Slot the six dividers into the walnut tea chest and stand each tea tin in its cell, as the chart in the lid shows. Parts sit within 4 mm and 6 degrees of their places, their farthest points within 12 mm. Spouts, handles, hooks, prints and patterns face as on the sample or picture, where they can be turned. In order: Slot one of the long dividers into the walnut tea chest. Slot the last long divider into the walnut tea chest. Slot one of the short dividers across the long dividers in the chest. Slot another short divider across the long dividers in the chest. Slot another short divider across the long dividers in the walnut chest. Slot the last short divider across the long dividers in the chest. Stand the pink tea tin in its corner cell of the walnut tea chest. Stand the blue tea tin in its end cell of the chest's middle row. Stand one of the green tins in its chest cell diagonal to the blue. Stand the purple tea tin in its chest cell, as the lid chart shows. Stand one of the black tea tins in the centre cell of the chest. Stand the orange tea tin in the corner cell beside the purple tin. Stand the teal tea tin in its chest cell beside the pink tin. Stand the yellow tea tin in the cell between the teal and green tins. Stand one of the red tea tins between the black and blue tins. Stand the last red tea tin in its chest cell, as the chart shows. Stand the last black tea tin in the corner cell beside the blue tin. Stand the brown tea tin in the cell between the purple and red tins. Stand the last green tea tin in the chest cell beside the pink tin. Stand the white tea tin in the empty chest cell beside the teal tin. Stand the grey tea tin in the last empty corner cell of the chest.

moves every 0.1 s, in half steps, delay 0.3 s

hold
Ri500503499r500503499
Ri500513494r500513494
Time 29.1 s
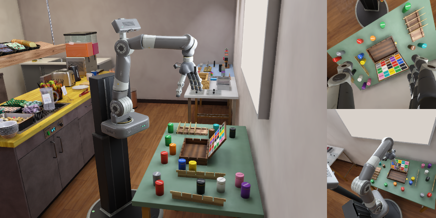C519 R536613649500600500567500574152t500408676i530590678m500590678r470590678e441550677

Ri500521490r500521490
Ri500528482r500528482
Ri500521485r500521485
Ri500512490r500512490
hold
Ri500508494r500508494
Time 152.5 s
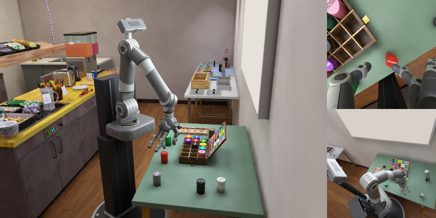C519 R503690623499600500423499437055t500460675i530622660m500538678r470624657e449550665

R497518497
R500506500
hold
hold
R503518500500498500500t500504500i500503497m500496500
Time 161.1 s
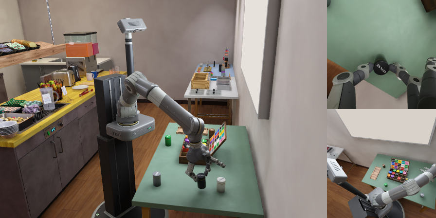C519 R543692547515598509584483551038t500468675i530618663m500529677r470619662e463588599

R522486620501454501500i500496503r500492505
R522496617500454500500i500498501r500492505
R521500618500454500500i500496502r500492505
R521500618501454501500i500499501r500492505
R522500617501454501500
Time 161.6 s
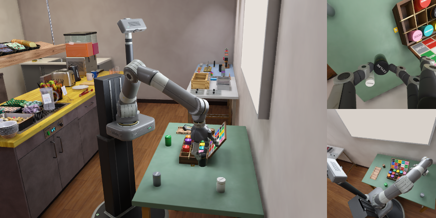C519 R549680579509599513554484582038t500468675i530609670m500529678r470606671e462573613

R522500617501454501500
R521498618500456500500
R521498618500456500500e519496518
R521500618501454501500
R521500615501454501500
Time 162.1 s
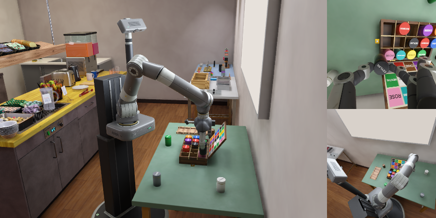C519 R554680612502599515514485598038t500468675i530605672m500529678r470598675e466569621

R521500618500456500500
R521500618501456499500
R521500615501456499500
R521500610500458500500
R516498591500466500500
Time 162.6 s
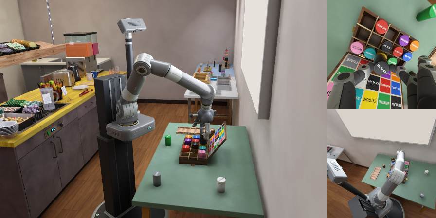C519 R560680644495599514471485595038t500468675i530606672m500529678r470598675e475569626

R511500565501476499500
R507510534501486499500
R503516511
R500512503
hold
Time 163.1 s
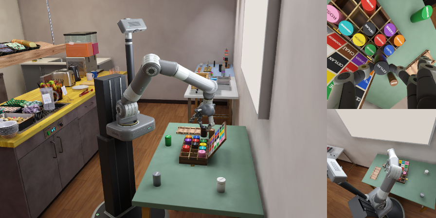C519 R564680665492599512447485583038t500468675i530606672m500529678r470598675e483571631

R499500499
hold
hold
hold
R499516499497498497500
R499532499494496495500
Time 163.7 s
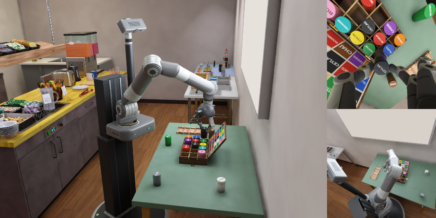C519 R564683666492599512446485583038t500468675i530606672m500529678r470598675e484572630

R499536499496498496500
R497534500
R500540500
R500546500
R500540500
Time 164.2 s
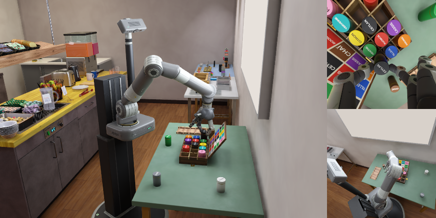C519 R564690666494599510444489582038t500468675i530606672m500529678r470598675e486573630

R500526500
R499512499
hold
hold
hold
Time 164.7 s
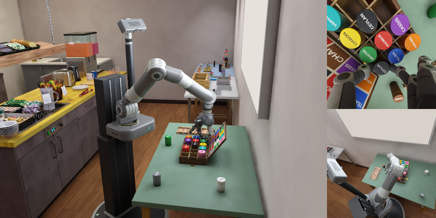C519 R564699666494599510444489582038t500468675i530606672m500529678r470598675e490577629

R500500500t500504499i500501499m500493498
R500502500t500499500i500501500m500499500
Rt500498500m500501500
Rt500497500i500502499m500503500
Rt500496500m500504500
R500494500t500493500i500506496m500507500r500507496
R500472500i500511492r500514491
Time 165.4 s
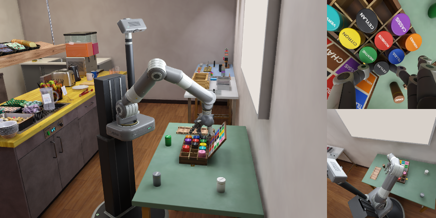C519 R564699666494599510444489582040t500467676i530605672m500530678r470598675e490577629

R502446504500496500500t500496500i500509493r500519487
R511436521499484499500i500509493r500518487
R523442546496470499500i500509492r500514490
R538466574494450497500i500508493r500509493
R548488595496432496500i500506495
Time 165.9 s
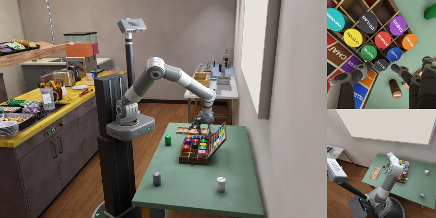C519 R564693666494599509443489582054t500461676i530614666m500537678r470610668e488575630

R555500606497426494500
R555506606496426493500r500501499
R544520588496438493500
R532536565500454494500e550542525
R518542536501472496500
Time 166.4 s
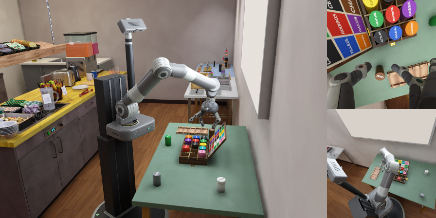C519 R575685686494600503410494543055t500460676i530624657m500538678r470624658e499578639

R507538512
R500520503
R500506500501500499500
hold
hold
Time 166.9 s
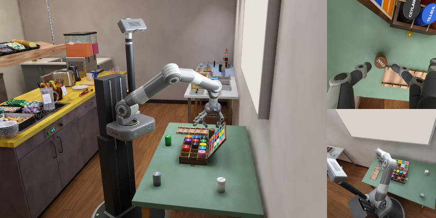C519 R583694702497600500400497507055t500460676i530624657m500538678r470625657e511588646

R499516499500502500500t500504500m500496500
R500532497m500495500
R501534499499502499500t500505500
R501524499t500504500m500495500
R497512500t500504500m500495500
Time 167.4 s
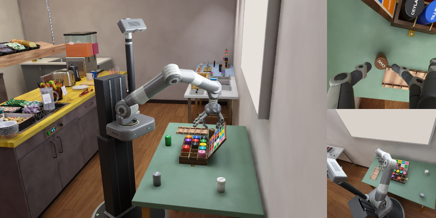C519 R583697702498600500400498508052t500461676i530624657m500537678r470625657e512589646

Rt500504500
R500496500t500504500m500495500
R499488499t500501500m500499500
R493462490500504500500t500503499i500499501m500493498r500498502
R482432481500510500500t500507498i500495504m500488496r500493506
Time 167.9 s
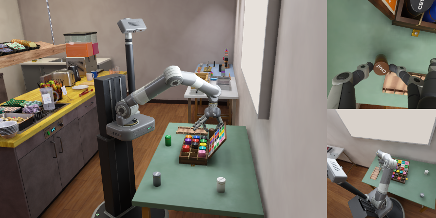C519 R583701701499600500400499508041t500467676i530624657m500531678r470625657e513590646

R463410457500520500500t500509497i500492506m500485495
R443412435501530501500i500492506m500486496r500493506e414432463
R428438419501538501500t500510498i500492506r500492506e405436458
R421468409501542501500t500509498i500492505m500486496r500492506
R419488408500542503500i500492505r500492506
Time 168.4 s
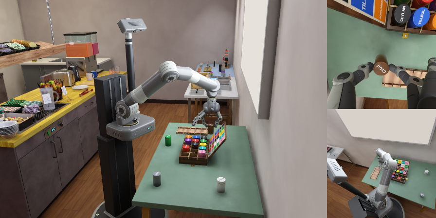C519 R577686695499600500402499519038t500468675i530618662m500529677r470619662e499578641

R418498409500542503500i500492505r500492505
R419500411499542501500i500492505
R421500409499542501500i500492505r500497502
R422500411500542503500i500492505r500496502
R425500416500540503500i500491504r500495502
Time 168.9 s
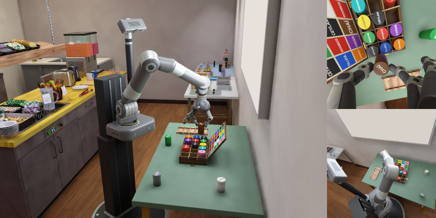C519 R555679670499600501417499556038t500468675i530607669m500529677r470608670e472563636

R438500431499532501500r500497501
R454500449500522500500r500496502
R474508470501514501500r500494503
R490516488
R499514499499500501500
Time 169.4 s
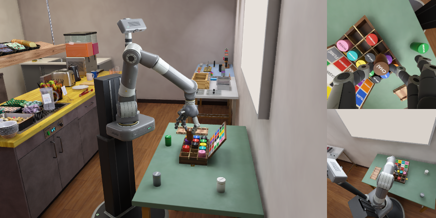C519 R537679650500600501440499580038t500468675i530596676m500529677r470601673e455556642

R501506501
hold
hold
hold
R500520500
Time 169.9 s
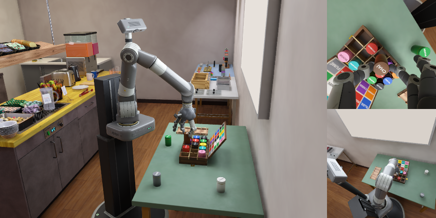C519 R534682646499600501445498583038t500468675i530594676m500529677r470596676e454555642

R499538499
R500542497
R501536499
R499540501
R499546501
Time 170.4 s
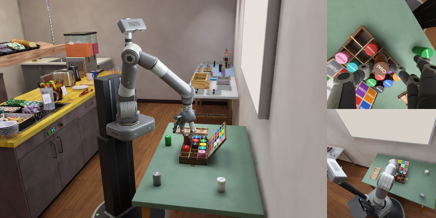C519 R534686646499600501445498583038t500468675i530595676m500529677r470596676e456557639

R500540500
R500526500
R500512500
hold
hold
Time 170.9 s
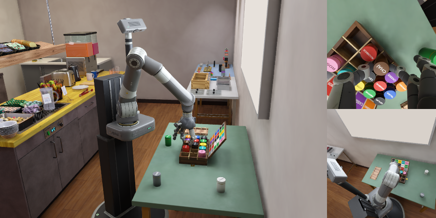C519 R534698646499600501445498583038t500468675i530595676m500529677r470596676e464562632

hold
R500500500t500507498m500489497r500499500
R500502500t500502499m500496499
Rt500499500m500501500r500501500
Rt500498500m500502500r500501500
Rt500497500m500503500
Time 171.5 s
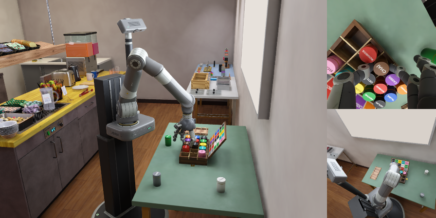C519 R534699646499600501445498583038t500468675i530595676m500529677r470595676e464562632

R500494500t500496500m500504500
R499472501t500493500i500514493m500507500r500514492
R496450504501502501500t500495500i500520489r500517490
R481454520497516506500i500517490r500517490
R466470539495530511500i500518488r500516489
R444486566492548517500r500513490
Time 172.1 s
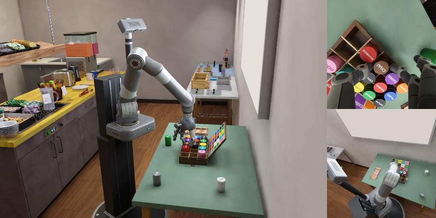C519 R534695646499600501445498583050t500462675i530601673m500535678r470602673e460560635

R428496583492564523500i500510492
R420500589494570527500r500505496
R419502586498570528500i500503497r500504496
R432506573502560524500i500505496r500503497
R447510557503546520500i500503497
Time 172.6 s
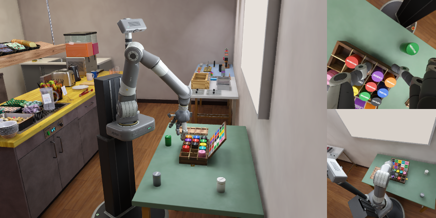C519 R519690662485599499484499599054t500460675i530622659m500538678r470621660e459554651

R469522534505526513500i500503497
R488530513504510507500
R497522503503504503500
hold
hold
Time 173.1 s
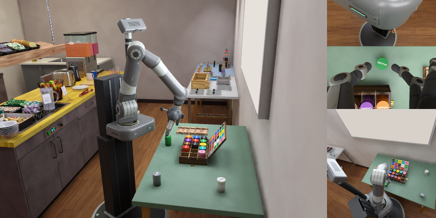C519 R505692677470595509526499597055t500460675i530624658m500538678r470625657e461554652

hold
hold
hold
R499516499t500504501m500496501
R499534499500498500500
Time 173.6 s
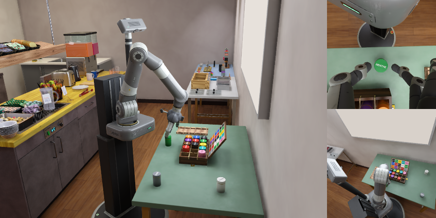C519 R505695678469595510528499596055t500460675i530625657m500538678r470625657e464556649

R499534499t500504500m500496500
R500524500t500505500m500495500
Rt500505500m500494500
R500502500t500505500
Rt500505500m500495500
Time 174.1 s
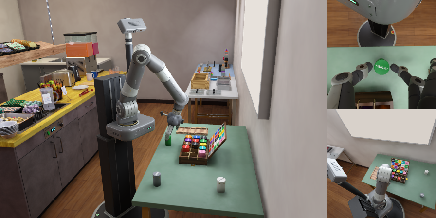C519 R505700678469594510527499596048t500463676i530625657m500535678r470625657e469558645

R501494499500502500500t500502499m500497499
R503474494500506500500t500505498i500496504m500491497r500496504
R505450489500514500500t500508497i500493506m500485495r500493506
R513424474500534500500t500509497i500493506m500485495r500493506
R524410457500556500500t500510498i500492506m500485496r500492506
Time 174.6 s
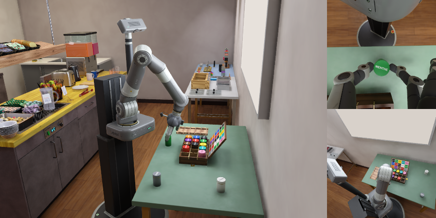C519 R505701678469594511528498596040t500467676i530625657m500531679r470625657e468558646

R532426445501572501500i500492506r500492506
R535454439501582501500i500492506r500492506
R537478434501586501500i500492505r500492505
R535492434500586500500i500492505r500492505
R535500437500584500500i500492505r500492505
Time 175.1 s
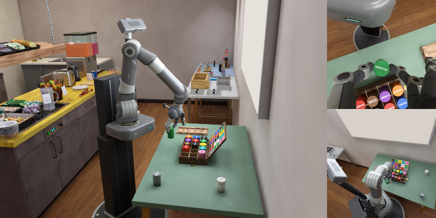C519 R511682668478595523569498573038t500468676i530614666m500529678r470614666e452551659

R535500437500584500500i500492505r500492505
R535500437500584500500i500492504r500493504
R535500439499584499500
R535500439499584499500
R535500439499584499500i500496501r500498501
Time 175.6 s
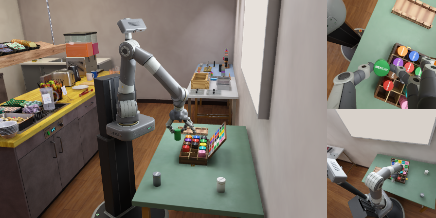C519 R521680650501594533600499499038t500468676i530602673m500529678r470602673e450551656

R536500441497584500500
R538498442497584500500
R535498445499580499500
R534500449499574499500
R530500457499566499500
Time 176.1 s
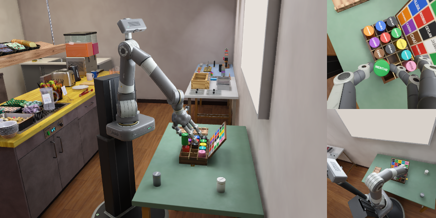C519 R532680633524595521568499427038t500468676i530595676m500529678r470598675e450551657

R527500462499558499500
R520504472499542499500
R509514487497520500500
R503516497
Re498502490
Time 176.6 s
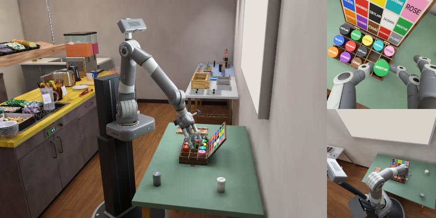C519 R540680620532595503511499401038t500468676i530595676m500529678r470598675e452552655

hold
hold
hold
R500520500501500499500
R500540500
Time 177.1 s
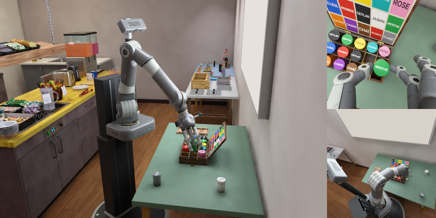C519 R541683619532595500506498400038t500468676i530595676m500529678r470598675e452552653

R501544499
R500536500
R499540501
R500546500
R501540499
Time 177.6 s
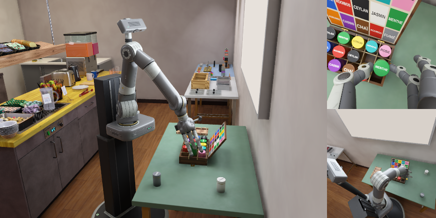C519 R541690619533594501506499400038t500468676i530595676m500529678r470598675e456554647

R500526500
R499512501
hold
hold
R500500500t500507498m500489497r500499500
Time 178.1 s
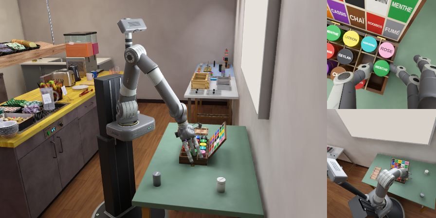C519 R541700619533594501506499400038t500468676i530595676m500529678r470598675e461557640

R500502500t500502499m500496499
Rt500499500m500501500r500501500
Rt500498500m500502500r500501500
Rt500497500m500503500
R500496500t500496500m500504500
R500472500t500493500i500513493m500507500r500513492
R501450496501498501500i500520489m500505500r500515491
R506448479500490503500r500516490
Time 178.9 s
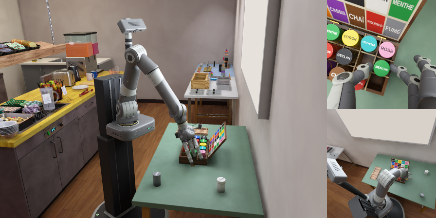C519 R541700619533594501506499400043t500466676i530595676m500532678r470598675e461558640

R517460456500478506500i500518488r500514490
R530478427499462510500i500513491r500511492
R539492402496450513500r500508493
R542500388493444513500i500505496r500505495
R541502385493442513500r500504496
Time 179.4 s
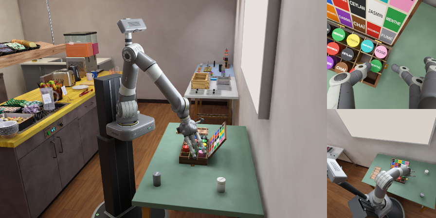C519 R544689610528596505523499403055t500460676i530620661m500538678r470619662e458557639

R542500388492442512500r500503497e544570412
R544500388490442510500r500503497
R544500388488442507500
R546500389485442508500r500503497
R544498391485442508500r500506494
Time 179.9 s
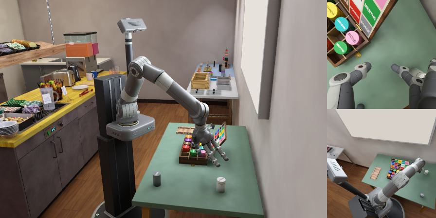C519 R555689579512599511571499430055t500460676i530625657m500538678r470619662e471576614

R542498394485444505500
R534504411487454502500
R526510437489466500500
R517520464493480499500
R508526486496492499500r500506495
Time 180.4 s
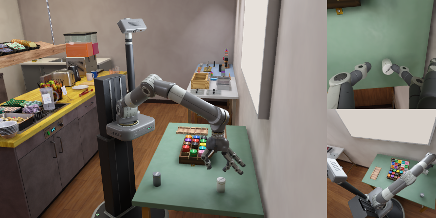C519 R566690550502600503597499475055t500460676i530625657m500538678r470619662e486597604

R501518496r500503497
Rr500503497
Rr500503497
hold
R500502500t500504500m500496500
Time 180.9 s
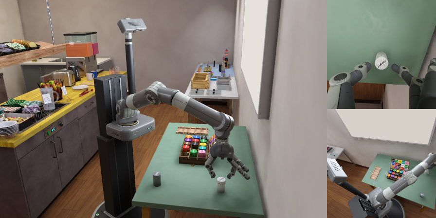C519 R568694545502600500599498484055t500460676i530625657m500538678r470621660e489603602

R501516499t500505500m500495500
R503530500500498500500
R501532501t500505500m500495500
R500524500t500505500m500495500
R499510499m500495500
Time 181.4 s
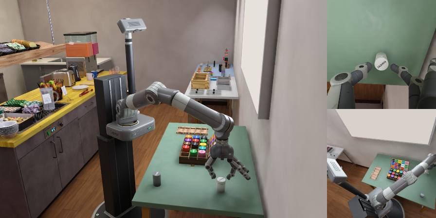C519 R568697545502600500599498484049t500463676i530625657m500534678r470624657e489603602

Rt500505500m500495500
Rt500501500m500497499
R500492503499502501500t500505499i500497502m500492498r500496504
R496464513499510501500t500508498i500493506m500486496r500493506
R492432529500522500500t500509497i500492506m500485495
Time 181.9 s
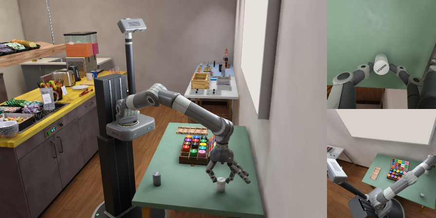C519 R568701545502600500599498485040t500467676i530625657m500530678r470624657e490606601

R483412556500544500500t500511497i500492506m500485495r500492506e469420534
R476412584500566500500i500492506m500485496r500492506e462402552
R472436603500580500500i500492505r500492506e476396581
R468466613501586501500i500492505r500492505e495404605
R468486610503586500500i500492505r500492505e505420612
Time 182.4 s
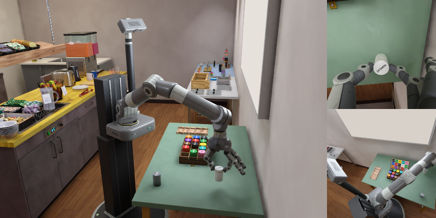C519 R566686554502600499592498460037t500468676i530615664m500528678r470616664e486594606

R470494603503584500500i500492505r500492505e498438596
R469498600501584501500i500492505r500492505
R471500601501582501500i500492504r500493504
R472500603501582501500i500493503r500496502
R471500601501580501500
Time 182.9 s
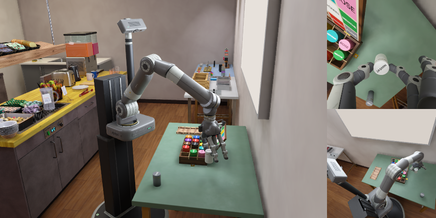C519 R557679586501600498527498404037t500468676i530603672m500529678r470603673e481567636

R471500599500580500500i500496502r500498501
R472500597500578500500
R472498597501578501500
R473500590501572501500
R477500580501564501500
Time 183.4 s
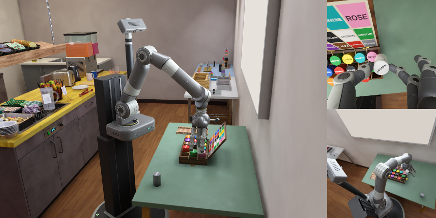C519 R549679614500600498452498412037t500468676i530595676m500529678r470598675e474558654

R486508553501542501500
R495516523501520501500
R500516503
hold
hold
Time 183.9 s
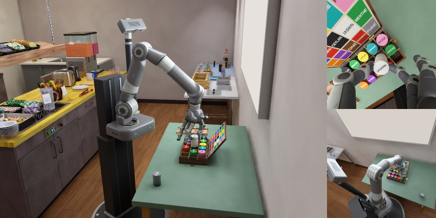C519 R544681631498600499417498445037t500468676i530594677m500529678r470598675e470555661

R499518501
R497538500
R497542500
R499536499499500499500
R500540500
